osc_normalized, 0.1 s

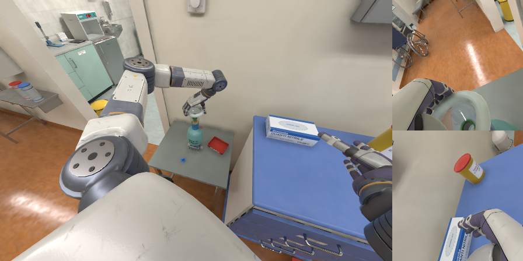R 498 -47 1275, 64 75 -19, 68 -66 -33, 96, tips 15 -12 123, 21 106 124, 4 106 125, -13 107 122, -28 104 102. L 498 481 1055, 0 0 -100, 68 -73 0, 92, tips 15 11 123, 21 -99 125, 4 -94 126, -13 -92 122, -28 -93 107. Base. Head 46 48. Camera 104 57 1531, 46 49 -74, 72 -69 0

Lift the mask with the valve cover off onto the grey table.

[0.000, 0.000, 0.000, 0.000, 0.000, 0.000, -1.00, 0.000, 0.000, 0.000, 0.000, 0.000, 0.000, 0.000, 0.000, 0.000, 0.000, 0.000, 0.000, 0.000, 0.000, 0.000, 0.000, 0.000, 0.000, 0.000, 0.000, 0.000, -0.61, -0.009, 0.004, 0.000, 0.000, 0.000, 0.000, 0.000, 0.000, 0.000, 0.000, 0.000, 0.000, 0.000, 0.000, 0.000, 0.000, 0.000, 0.000, 0.000, 0.000]
